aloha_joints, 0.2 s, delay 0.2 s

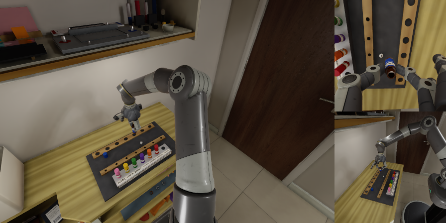R joints 40 44 46 91 -54 66 -5, 670 -85 166, 8 0 -100, 99 8 8, 18, tips 0 -22 176, 30 99 175, 0 20 178, -30 99 175. Torso joints 763. Base. Camera 11 109 842, 64 -42 -64, -56 -83 0
[0.691, 0.764, 0.798, 1.591, -0.947, 1.145, -0.095, 0.12, 0.000, -0.022, 0.176, 0.030, 0.099, 0.175, 0.000, 0.020, 0.178, -0.030, 0.099, 0.175, 0.763, 0.000, 0.000, 0.000]

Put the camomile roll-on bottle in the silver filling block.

[0.972, 0.621, 0.861, 1.856, -0.859, 1.013, -0.179, 0.02, 0.000, -0.013, 0.172, 0.030, 0.097, 0.176, 0.000, 0.005, 0.172, -0.030, 0.098, 0.175, 0.763, 0.000, 0.000, 0.000]
